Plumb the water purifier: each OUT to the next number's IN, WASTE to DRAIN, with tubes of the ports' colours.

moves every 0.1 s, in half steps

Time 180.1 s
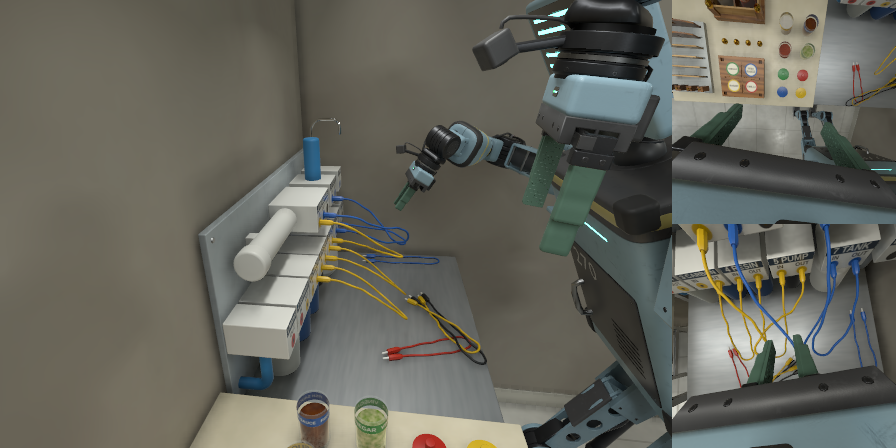C521 R542591504446584503505500600026e634561547 L548532333487599505533500595110e605508280

R496558386498494498500
R495556384500494498500
R492554386500492500500e409512473
R495554384500492500500
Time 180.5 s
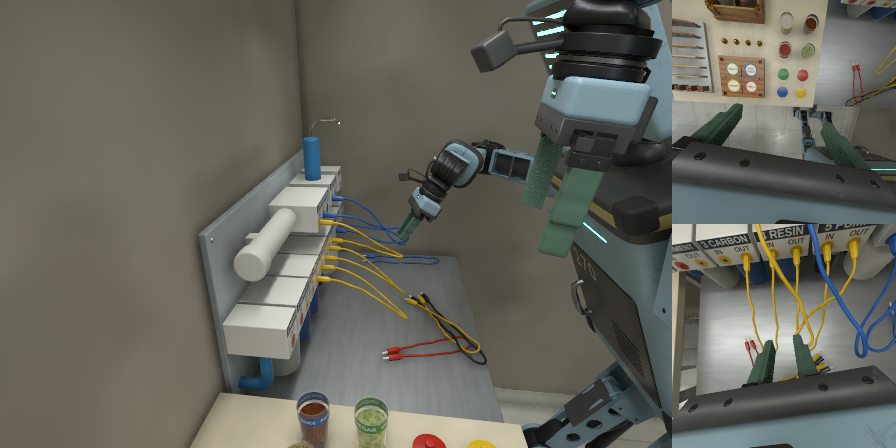C521 R540603479447585500500500600026e616564543 L547532333487599505533500595110e605508280

R494554386500494500500
R495554384498494500500
R494556388498492500500e407534434
R495562398500492500500e419534434
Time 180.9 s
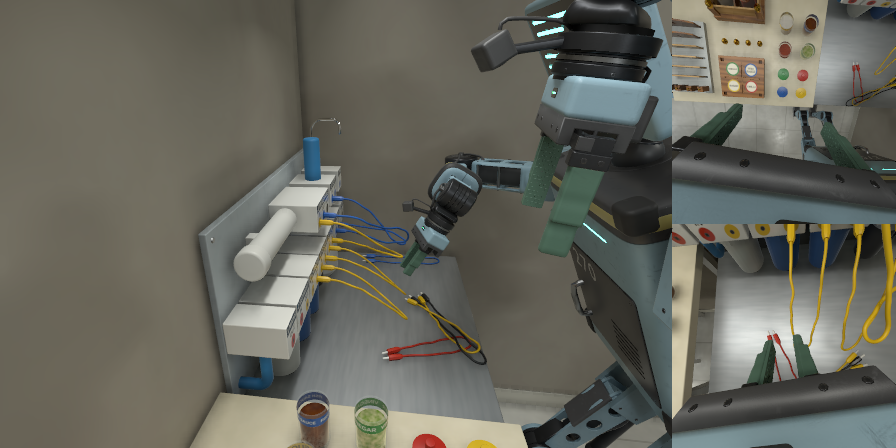C521 R539615454447585497495500600026e594571531 L547532333487599505533500595110e605508280

R497572413500494498500e436542438
R497586435500494498500e460554454
R498600457500492500500e483558467
R501612478498492500500e503560482
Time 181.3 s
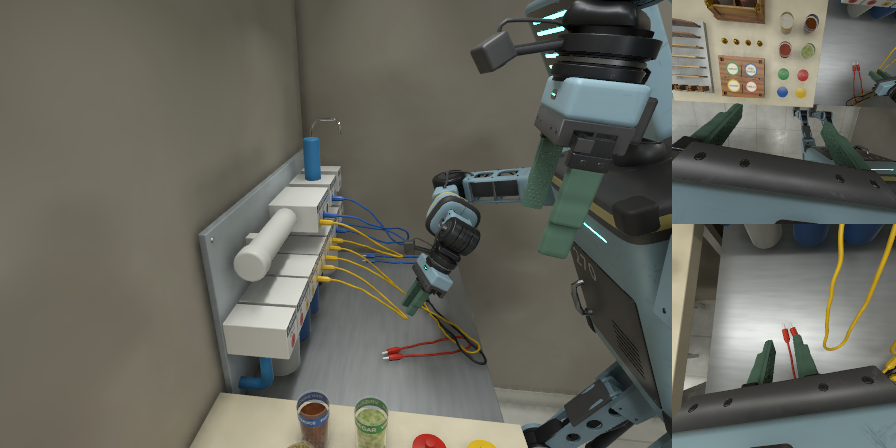C521 R538639441449586495489500599026e585585519 L547532333487599505533500595110e605508280

R501614492498494500500e513558492
R502594500500496500500e515546496
R502564502500496500500
R500530502
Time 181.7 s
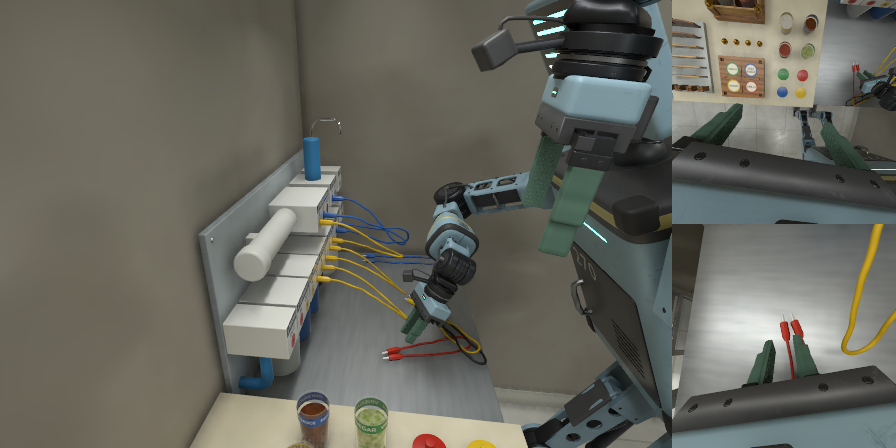C521 R539654441449586493487500599026e587592518 L547532333487599505533500595110e605508280

hold
hold
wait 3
R498498500
hold
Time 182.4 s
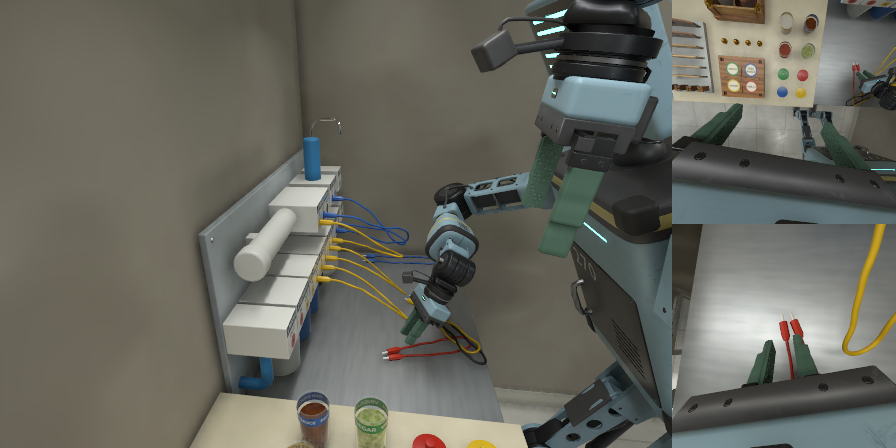C521 R538654441449586493487500599026e587592518 L547532333487599505533500595110e605508280

hold
hold
R500520500500500502495
R500540500499500504500
R502556500499500506500
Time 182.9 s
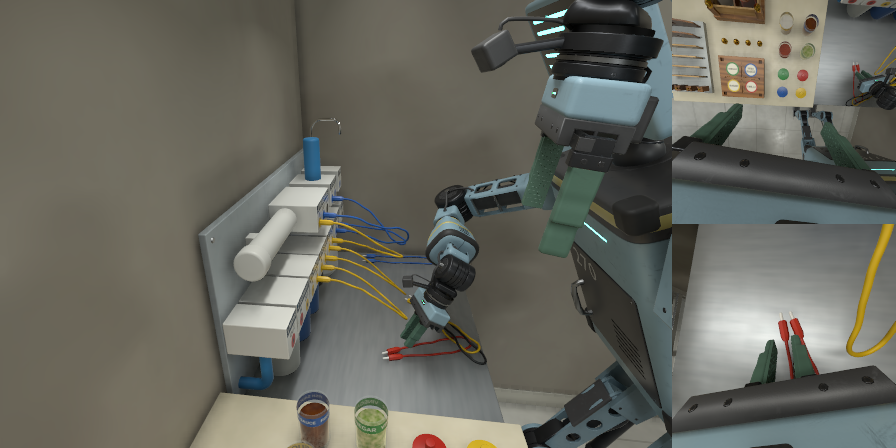C521 R538658441448585493487500599021e588595517 L547532333487599505533500595110e605508280

R500558498499500506500e509530491
R500546498e503520492
R498526500
R494510499
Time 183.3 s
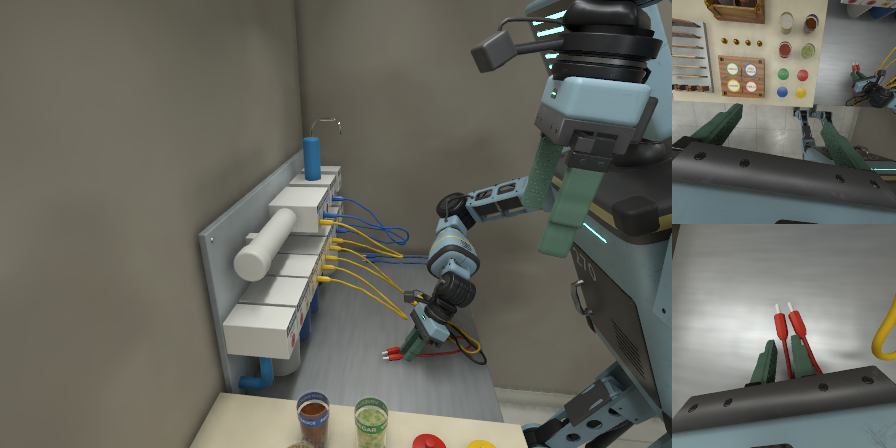C521 R538668441446584493487500599021e589600516 L547532333487599505533500595110e605509280

R486502498
R476502497
R470502498
R474502498
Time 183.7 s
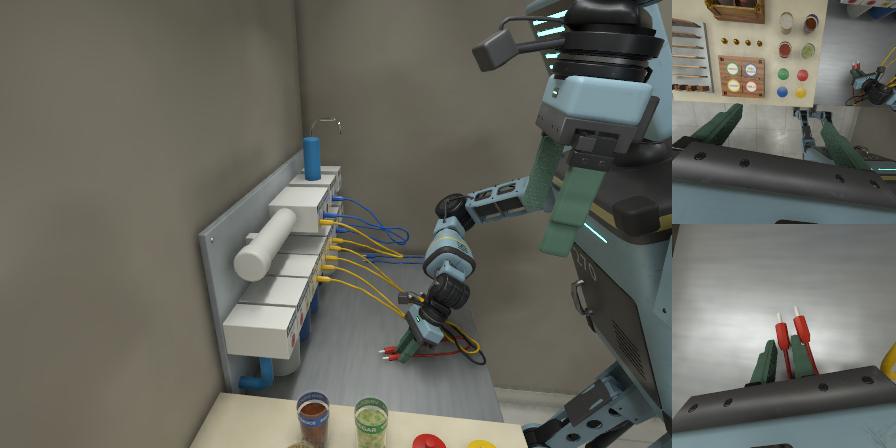C521 R534668440446584493487500599021e588600514 L548532333487599505533500595110e605508280

R482500497
hold
R496500499
hold
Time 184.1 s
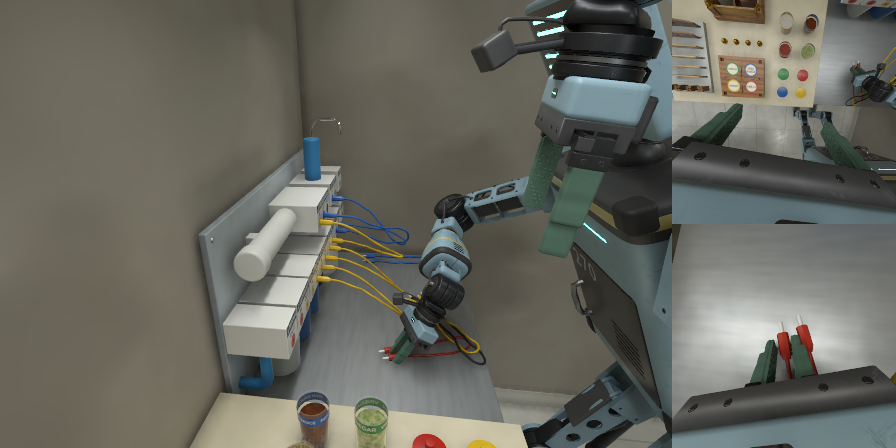C521 R531668440446584493487500599021e587599513 L547532333487599505533500595110e605508280

R500500500500500500479
hold
hold
hold
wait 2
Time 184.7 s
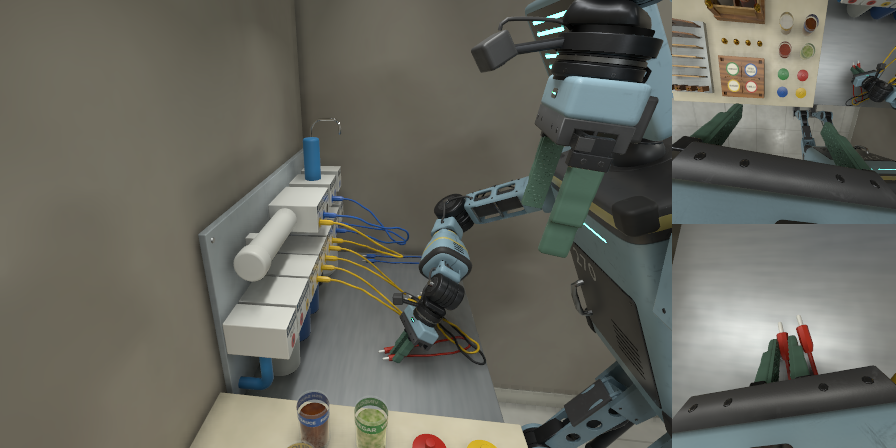C521 R531668440446584493487500599014e587599513 L547532333487599505533500595110e605508280

R485492494
R468482485
R452468471e466480469
R443458459500502500500e458474457
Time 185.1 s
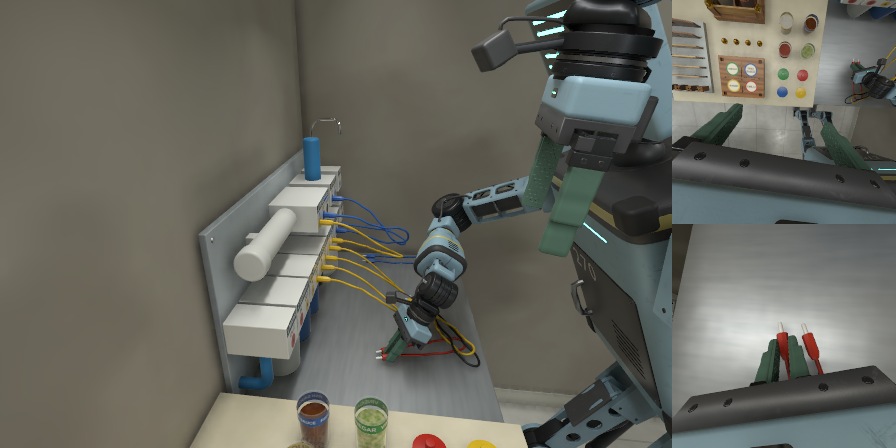C521 R523663436446584493487500599014e580596507 L548532333487599505533500595110e605508280

R450440444500508500500e452474444
R461430434500512500500
R471420425500516500500
R473414419500518500500
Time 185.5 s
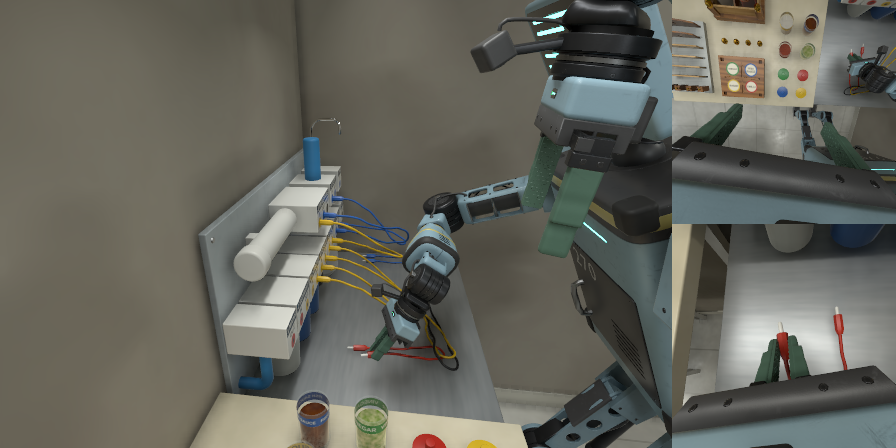C521 R516650423445584497495500600014e573592496 L547532333487599505533500595110e605508280

R471414421502518500500e454462410
R462418428502518500500e460458411
R440424443500518500500e470458415
R421436458500516500500e479460420
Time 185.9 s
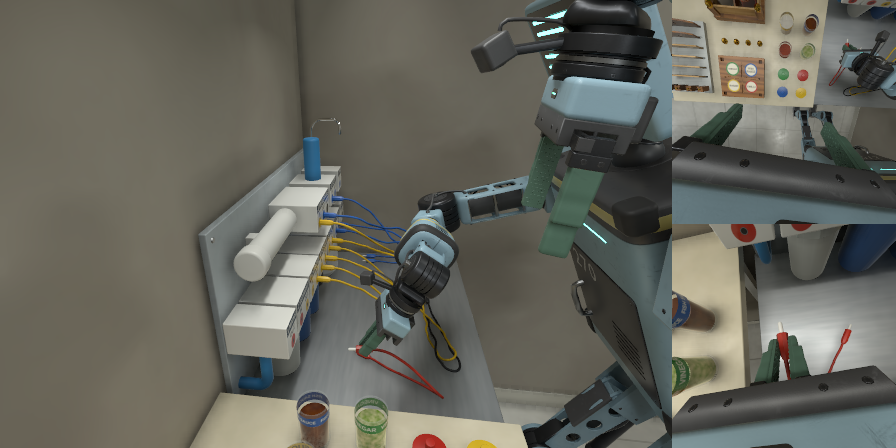C521 R505630406446584506511500599014e563581472 L548532333487599505533500595110e605508280

R408452477500512502500e486466431
R408470491500508502500e492474442
R425486503500504502500
R449496507
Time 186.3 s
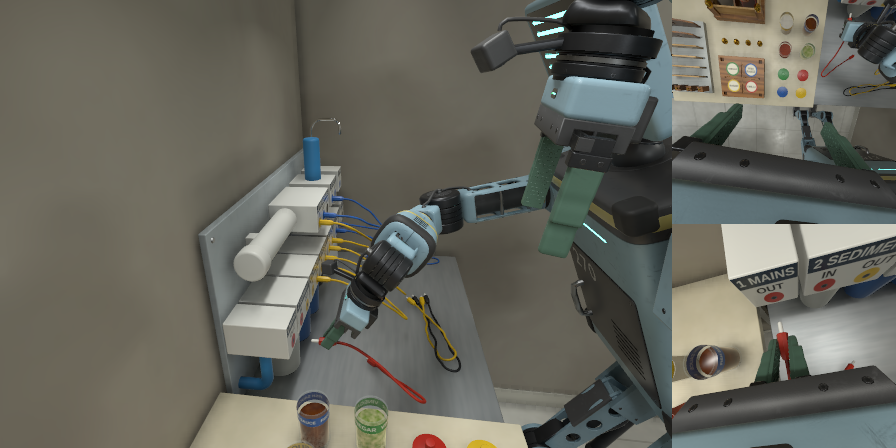C521 R489624404446584509516500599014e562578463 L547532333487599505533500595110e605508280

R475502506
hold
hold
hold
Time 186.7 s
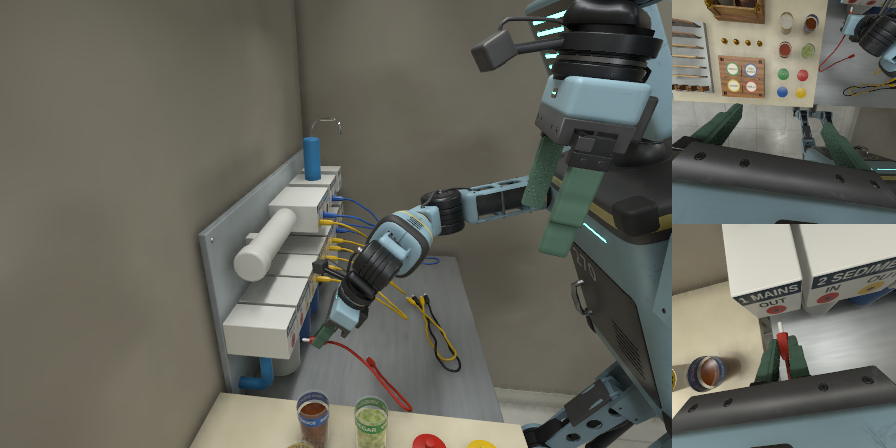C521 R486624405446584509516500599014e562578462 L548532333487599505533500595110e605508280

hold
hold
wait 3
R490502501
R480504501
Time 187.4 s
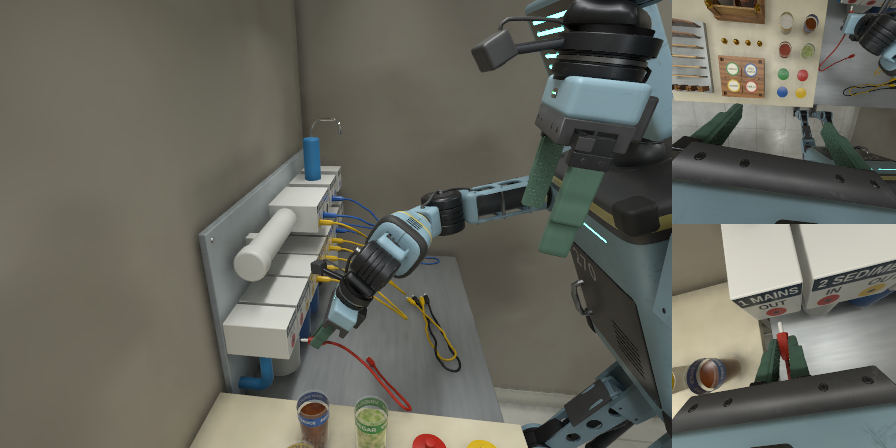C521 R484625405446584509516500599014e562578461 L548532333487599505533500595110e605508280

R476502500
R475500502
R473498504
R469498506
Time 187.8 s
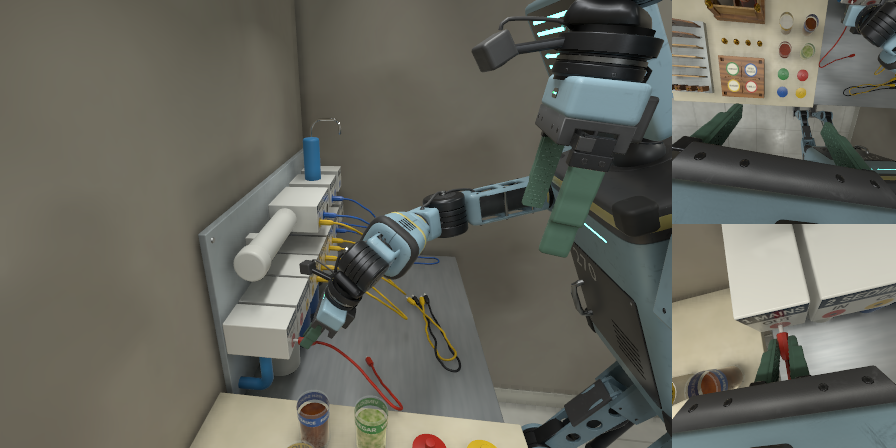C521 R479625406447584509516500599014e562577457 L548532333487599505533500595110e605508280

R463500507
R461500506
R463500507
R471502506
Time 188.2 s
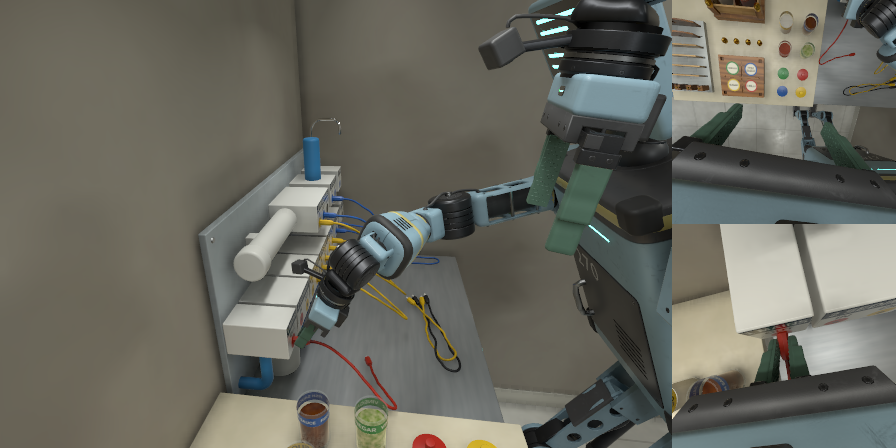C521 R477625406449585509517499599014e563576451 L549532333487599505533500595110e605508280

R490502503
R504502501
R506500499
R506500499
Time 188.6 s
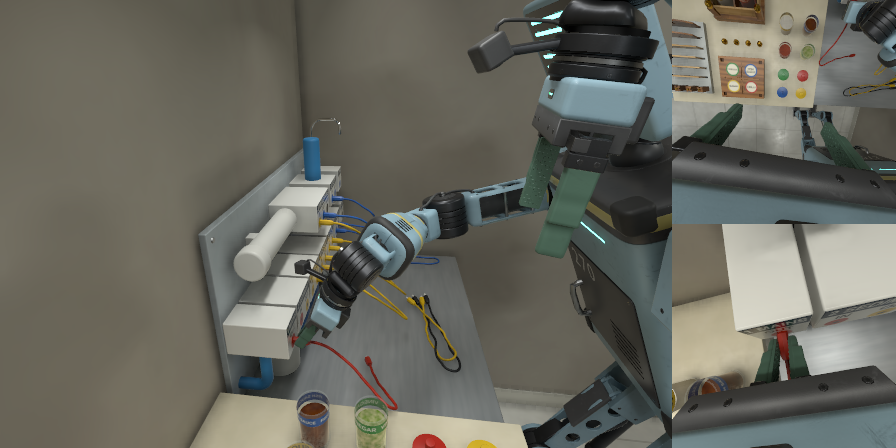C521 R477625406446583509516500599014e562577455 L547532333487599505533500595110e605508280

hold
hold
R502500500500500500500
hold
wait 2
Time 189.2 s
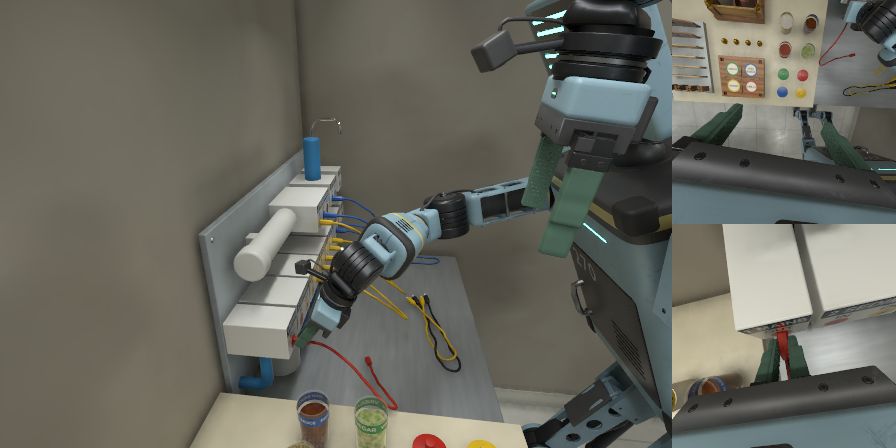C521 R477625406445583509516500599014e563577455 L547532333487599505533500595110e605508280

R500500500
hold
hold
hold
R500500500500500500513
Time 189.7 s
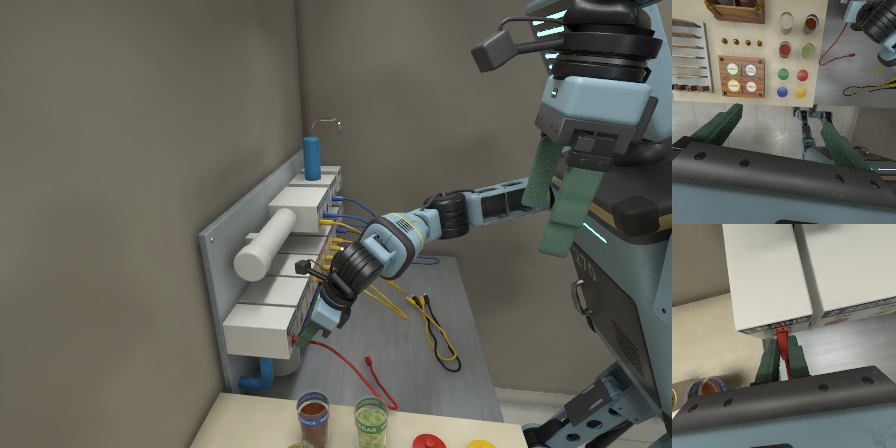C521 R477625406445583509516500599014e563577455 L547532333487599505533500595110e605508280

hold
hold
hold
hold
R510488499
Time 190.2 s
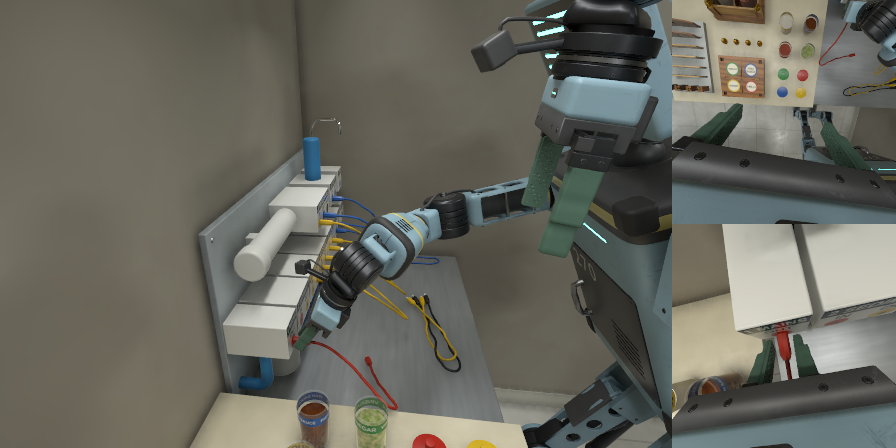C521 R477625406445583509516500599027e563577455 L547532333487599505533500595110e605508280

R525470498
R547458495500510500500
R574456491500522498500
R593464501500538498500
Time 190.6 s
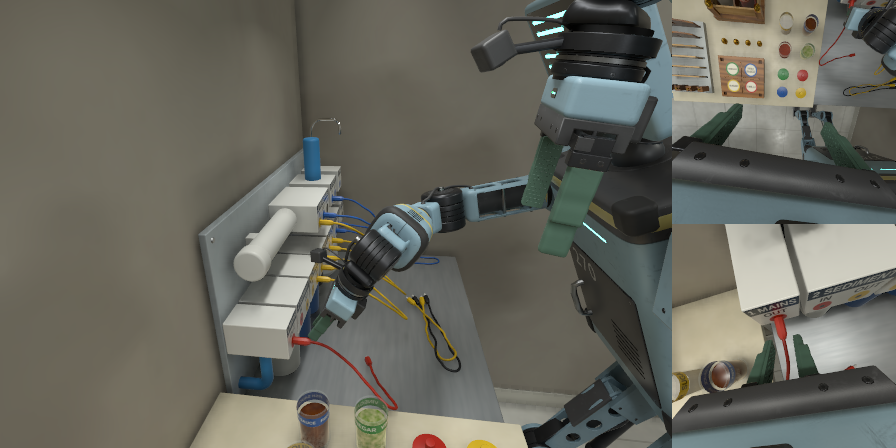C521 R487617405447584513523500597027e562575460 L547532333487599505533500595110e605508280

R600478523500552498500e499498518
R591494558498560498500e499504532
R572502591498562498500e500502553
R554522599498564498500e502492555
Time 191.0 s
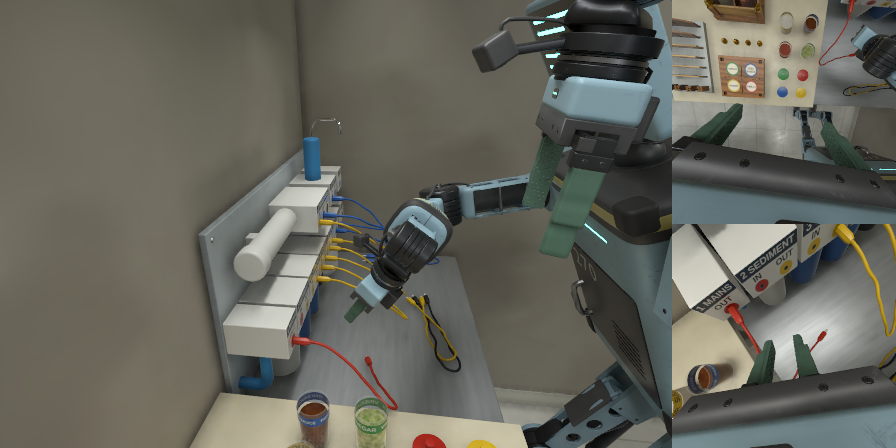C521 R506614416457584532560501580027e562576468 L548532332487599505533500595110e605509280

R542544583500562498500e501484536
R532574555500562498500e499490506
R520602529498562498500e498504475
R510616512498562498500e501534452
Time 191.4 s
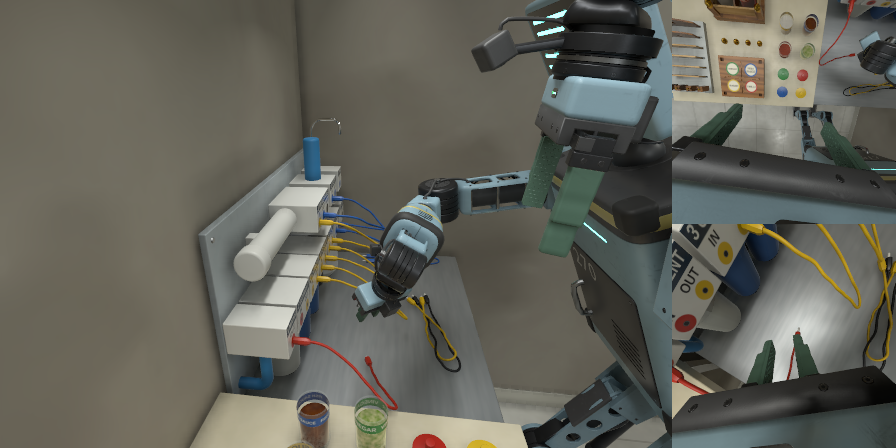C521 R513630429476585547590500544027e562574470 L548532333487599505533500595110e605508280

R507622505498560500500e509564441
R508604501498550500500e514564445
R506574501498536500500e514544458
R504544499500520500500
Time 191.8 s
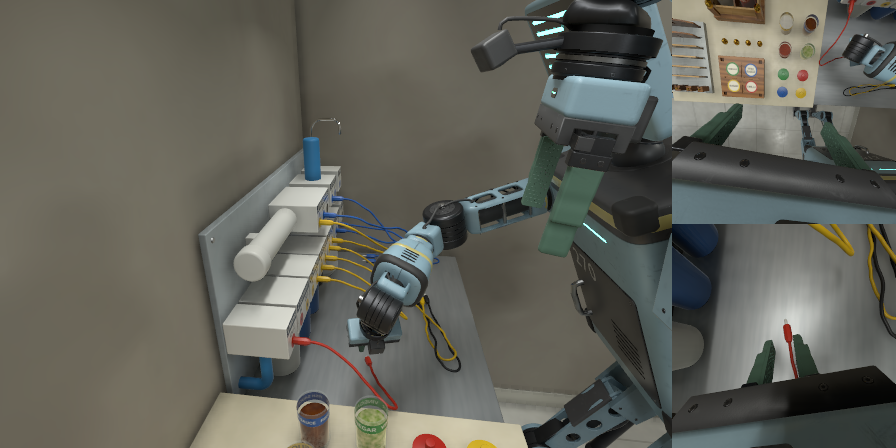C521 R515652429497586551600500507027e564586459 L547532333487599505533500595110e605508280

hold
hold
hold
hold
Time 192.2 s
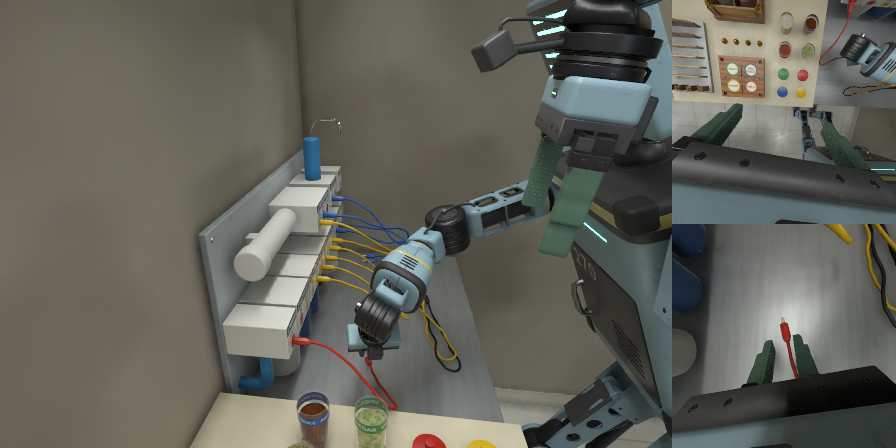C521 R515654429498585552600500504027e565587457 L547532333487599505533500595110e605508280

hold
hold
R498500500
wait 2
R500496498498500500500
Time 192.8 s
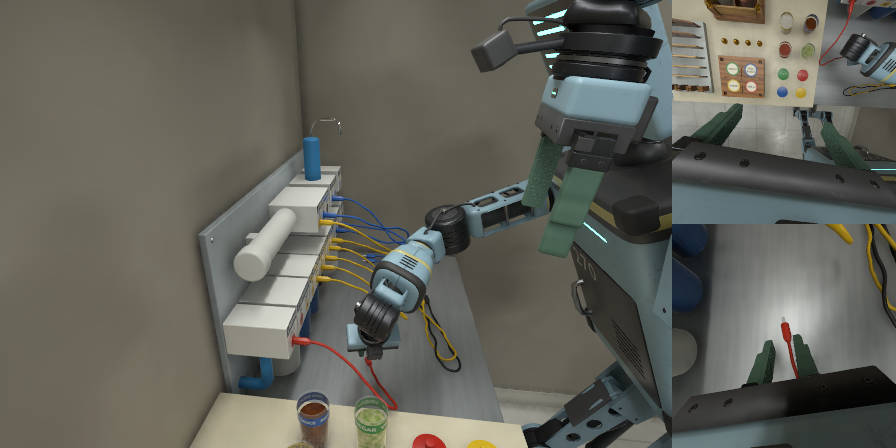C521 R515654429498585552600500505027e565587457 L547532333487599505533500595110e605508280

R500474498490498501500
R500452498480498499500
R501458504470496498500
R503482510464494497500
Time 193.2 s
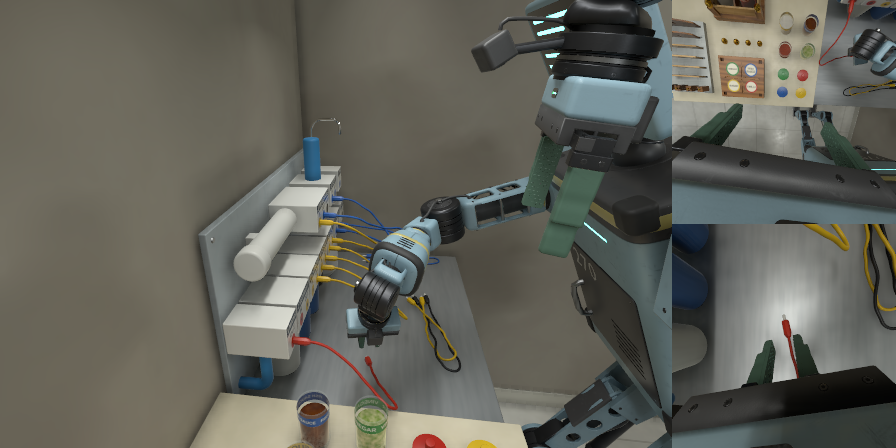C521 R515646429497592539600500507027e564584467 L548532333487599505533500595110e605508280

R501518518466496497500
R503544519474498498500
R502536512e508516527
R499512504496498499500
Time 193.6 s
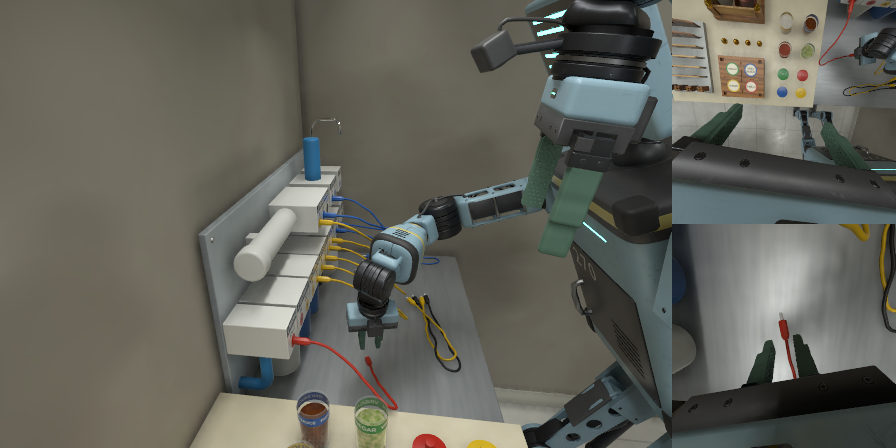C521 R515652433498598521600500509027e566588479 L547532333487599505533500595110e605509280

hold
hold
R500524502
R499548504
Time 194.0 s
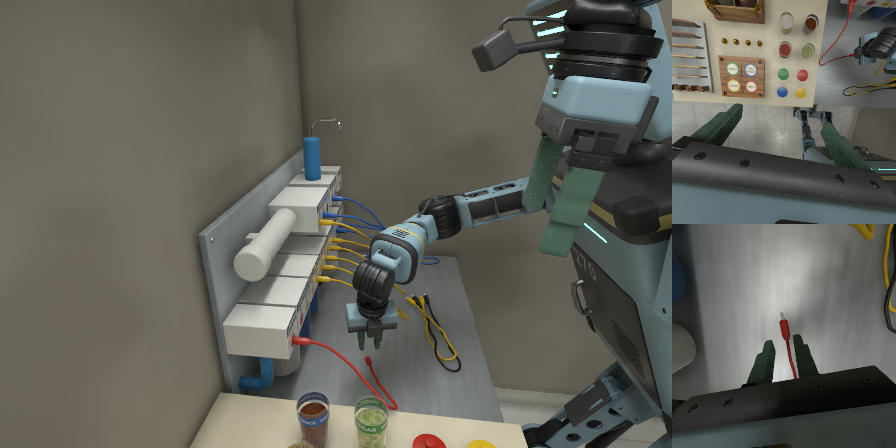C521 R515654433498598521600500510027e566589479 L548532333487599505533500595110e605508280

R501562506
R499560510
R499546510
R499524508
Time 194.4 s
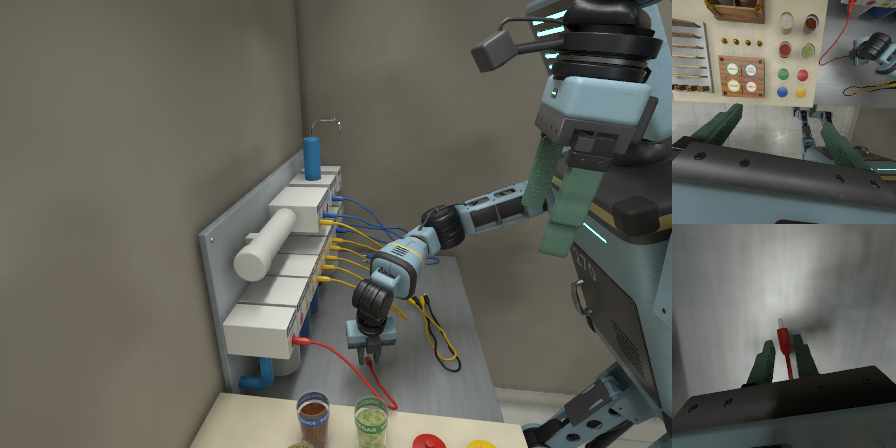C521 R515666435498598521600500509027e568595477 L547532333487599505533500595110e605508280

R499510504
hold
hold
R500500500500500500474
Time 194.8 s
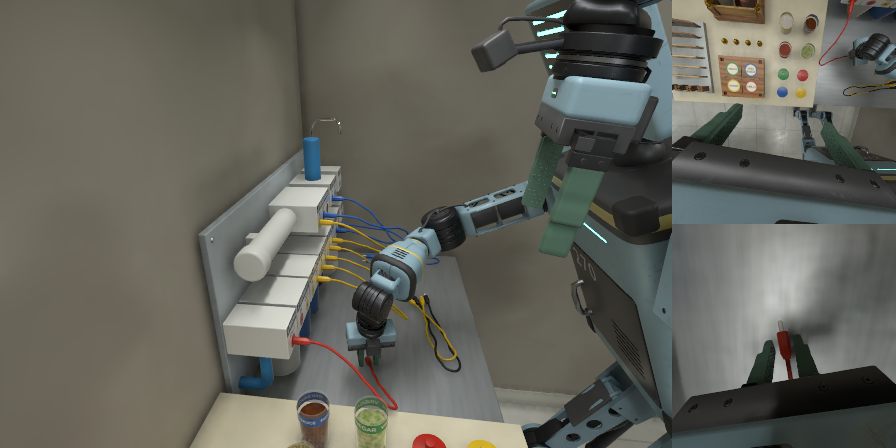C521 R515667435498598521600500510027e568595477 L547532333487599505533500595110e605508280

hold
hold
hold
hold
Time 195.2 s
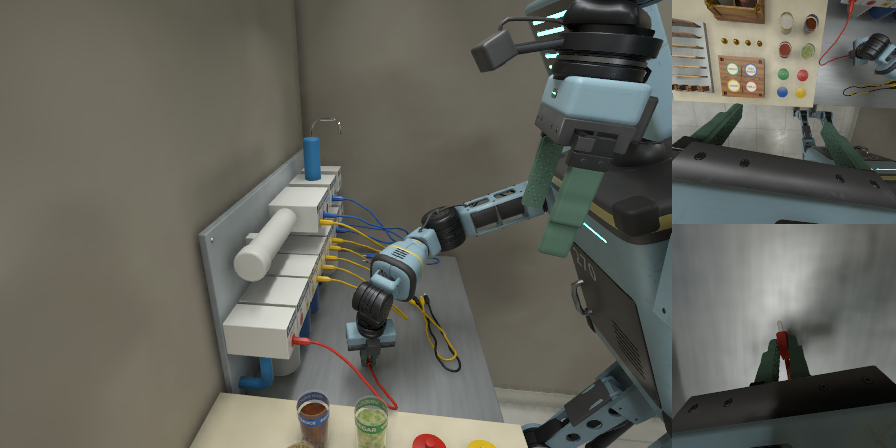C521 R515667435498598521600500509014e568595477 L547532333487599505533500595110e605508280

hold
R501478496
R501456494500498500500e491474507
R497438492504486501500e487462508
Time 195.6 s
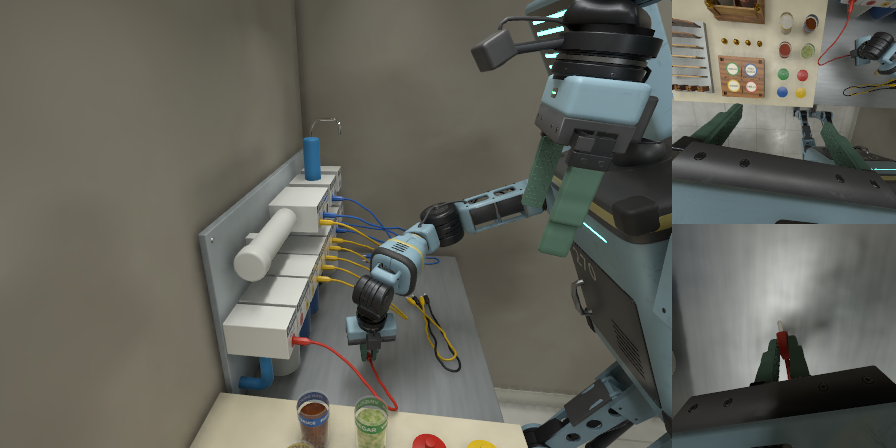C521 R515661434497598521599501511014e568593478 L547532333487599505533500595110e605508280

R495432493508472501500e487460506
R493432495512458502500e487458504
R489436494514448504500
R489442494514442504500
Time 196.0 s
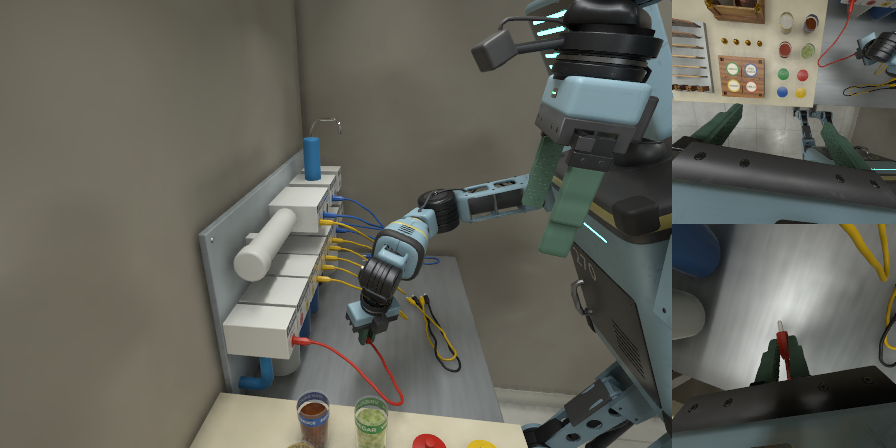C521 R513646433486595527590501544013e565584480 L547532333487599505533500595110e605508280

R487440494513442506500
R483440489513442510500
R482446487512442512500e496456516
R475452480510442512500e496458512
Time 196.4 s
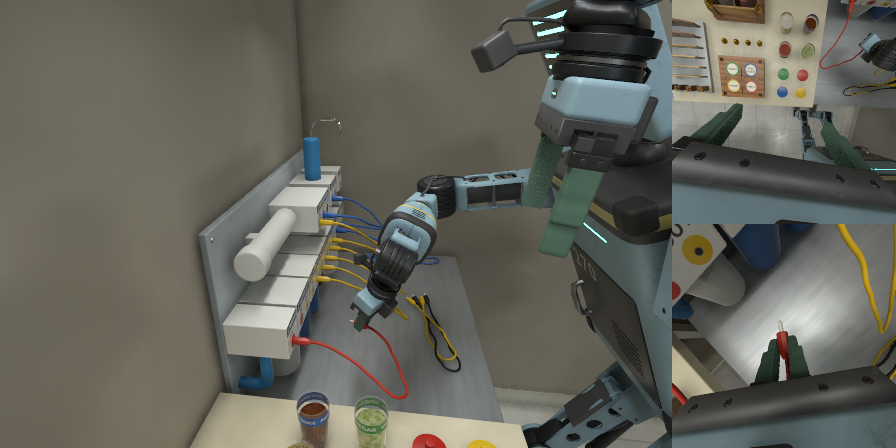C521 R509634430467591526562500579013e564575483 L547532333487599505533500595110e605508280

R468458471508442511500e497466506
R463464462506442513500
R457470461506444515500
R445480472503458510500
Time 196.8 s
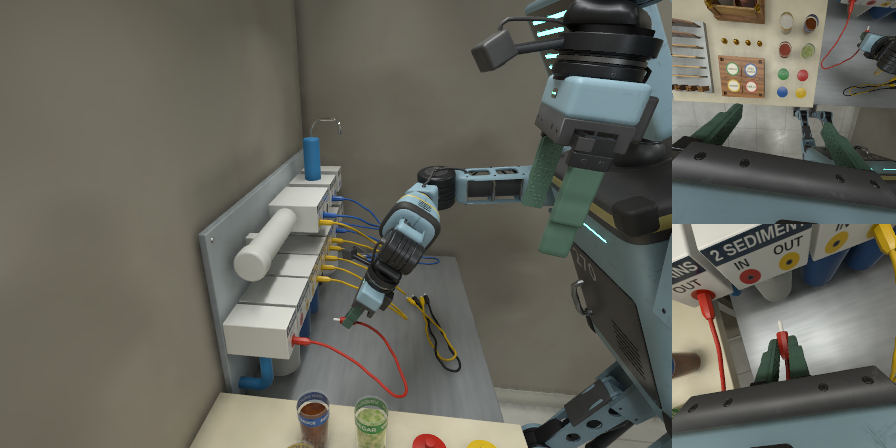C521 R500626423449585513524500597013e563569484 L548532333487599505533500595110e605509280

R437488487501474506500
R444494498499486504500
R459498502500496502500e496496485
R477500503
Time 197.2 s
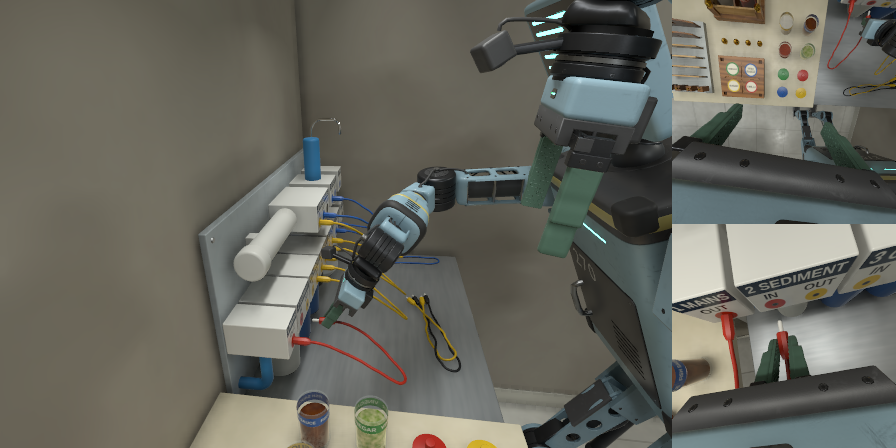C521 R489625422447584509516500599013e563569481 L547532333487599505533500595110e605509280

hold
hold
hold
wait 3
R502502500
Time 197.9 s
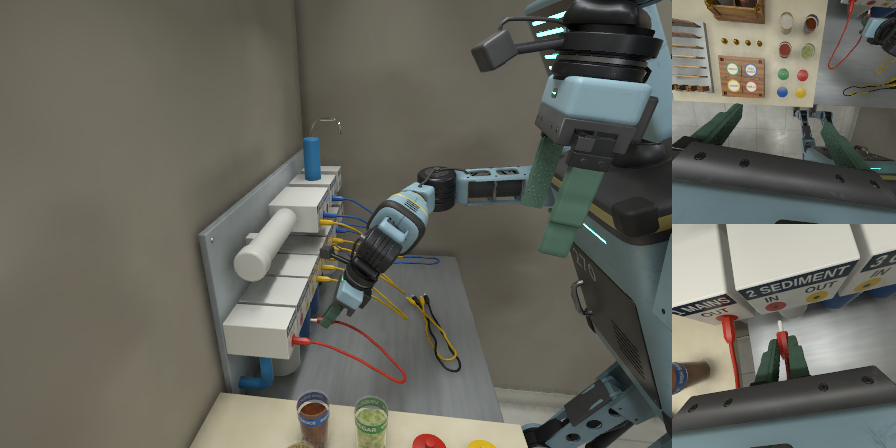C521 R489625422447584509516500599013e562569480 L547532333487599505533500595110e605509280

hold
hold
hold
R488498502
R477496503
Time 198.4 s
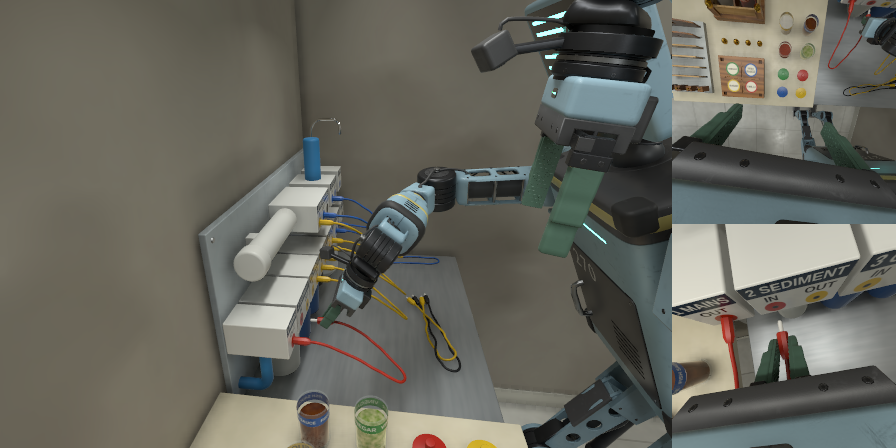C521 R488625423447584509516500599013e562569480 L548532333487599505533500595110e605509280

R475498502
R475500502
R473500502
R469498504
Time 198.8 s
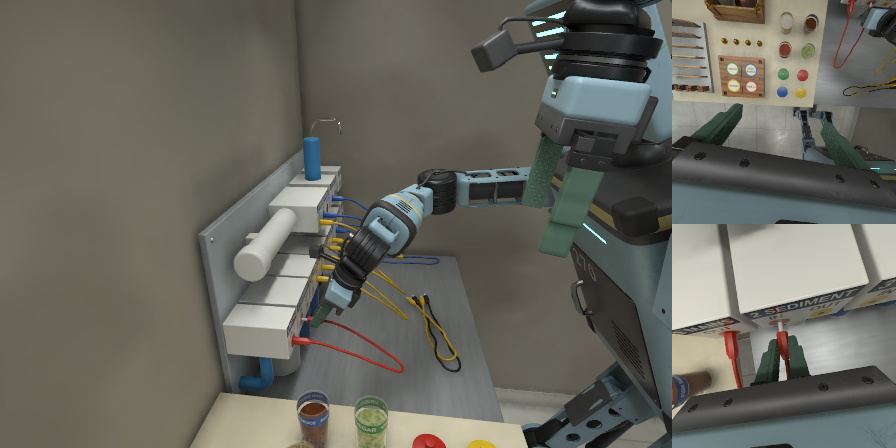C521 R483625423447584509516500599014e562570476 L548532333487599505533500595110e605509280

R465500507
R463500507
R467502507
R477502505
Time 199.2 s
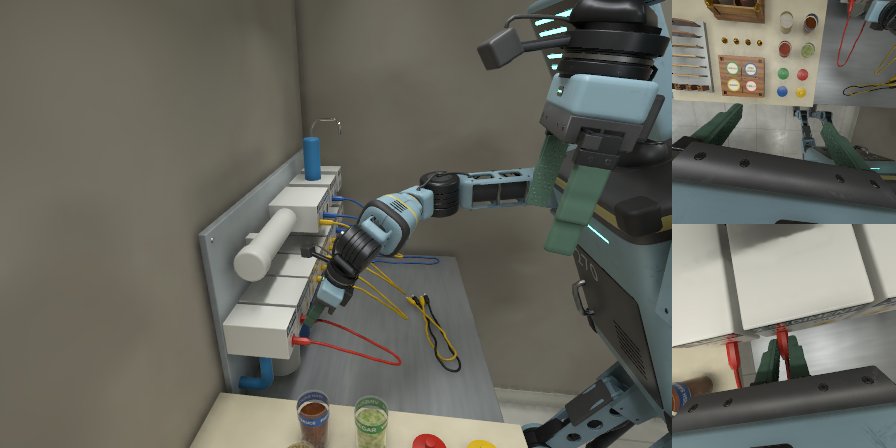C521 R480625423449586509516500599013e562570473 L549532333487599505533500595110e605509280

R492502503
R506502501e503492519
R508500499
R508500499
